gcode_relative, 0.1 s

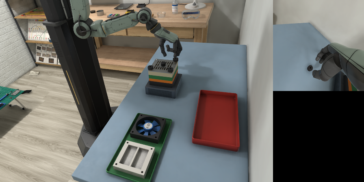R 451 167 72, 1 0 -100, 95 31 1, 39, tips 19 27 148, 30 85 150, 8 85 150, -13 48 79. Camera 876 -818 623, -46 66 -60, 86 50 -12

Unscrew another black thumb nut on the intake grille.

G91 G1 X6.9 Y-15.3 Z19.5 A0.0 B0.5 C-6.1 S38.7
